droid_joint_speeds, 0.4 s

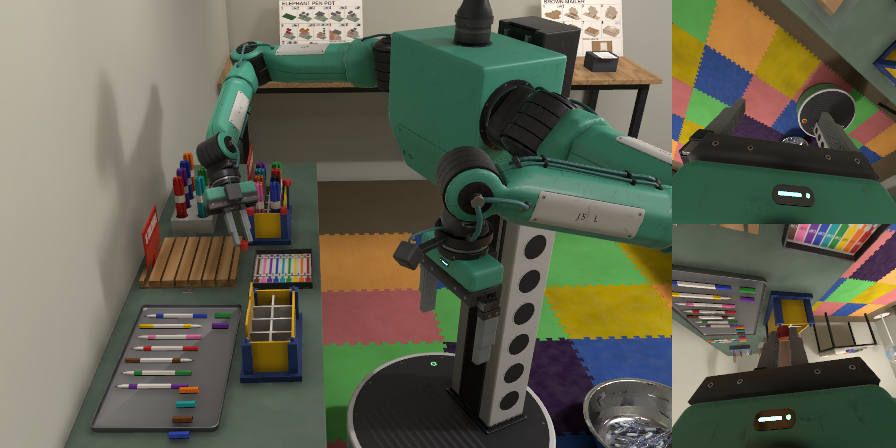R joints 81 53 -101 110 -68 39 -49, 524 -112 151, 1 71 -71, -100 1 0, 17. L joints 132 89 -119 113 96 -101 25, 437 516 321, 0 0 -100, 0 -100 0, 110. Torso joints 658. Base. Camera 879 1067 850, -39 -79 -48, -90 44 0

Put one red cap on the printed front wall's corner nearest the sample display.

[0.06, -0.45, -0.16, 0.10, -0.36, -0.21, 0.48, 1.00, 0.01, 0.00, 0.01, 0.00, 0.00, -0.01, 0.00, 0.00, -0.004, 0.000, 0.000, 0.000]
